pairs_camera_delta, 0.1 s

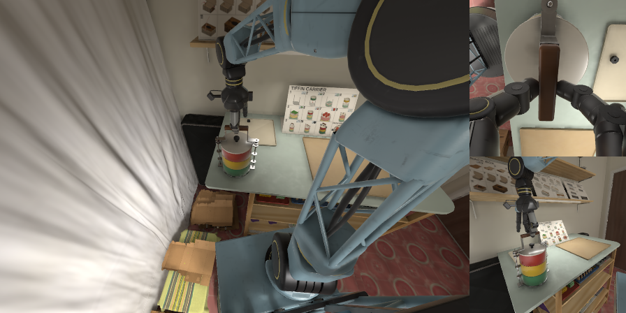R 8 -132 676, 6 66 75, 12 -75 65, 16, tips 0 -21 175, 30 108 170, 0 18 178, -30 95 177. Base. Camera 697, 0 -67 -74

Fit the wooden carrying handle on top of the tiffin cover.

position x=+0 y=+5 z=+5 grip=-15 thumb thumb_x=+0 thumb_y=+13 thumb_z=-4 index index_x=+0 index_y=+1 index_z=-1 middle middle_x=+0 middle_y=-20 middle_z=-8 ring ring_x=+0 ring_y=+0 ring_z=+0 | base forward=+0 left=+0 turn_left=+0.0
